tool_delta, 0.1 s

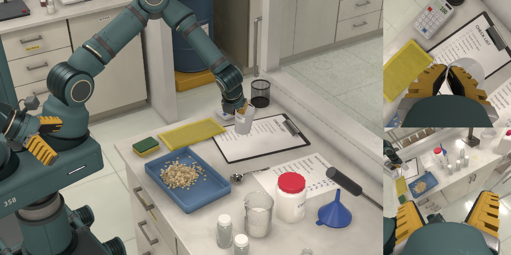R -345 736 1010, 79 60 11, 10 4 -99, 87. L 111 1005 1532, 15 90 41, 90 5 -43, 1. Camera 1127, -2 57 82, 100 4 0

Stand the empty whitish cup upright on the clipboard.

R500500500 L500506532486502506499
